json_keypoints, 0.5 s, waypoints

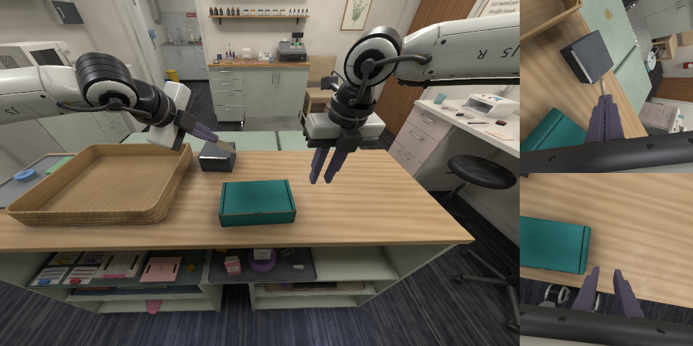R 473 -152 152, 13 1 -99, 7 -100 0, 27. L 592 137 195, 64 -32 -70, 62 -33 71, 0. Base. Head 0 41. Camera 154 0 446, 75 0 -66, 0 -100 0
{"right": {"points": [456.8, -152.7, 270.4, 471.2, -128.4, 151.5, 474.5, -175.0, 151.5]}, "left": {"points": [515.9, 175.1, 279.4, 598.4, 133.3, 202.3, 586.0, 139.9, 188.1]}, "base": [0.0, 0.0, 0.000], "head": [0.001, 0.720]}

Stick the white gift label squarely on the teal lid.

{"right": {"points": [456.9, -152.6, 270.2, 471.3, -128.3, 151.2, 474.6, -174.9, 151.3]}, "left": {"points": [472.3, 137.6, 268.0, 519.1, 55.0, 193.9, 512.3, 66.8, 179.2]}, "head": [0.003, 0.721]}
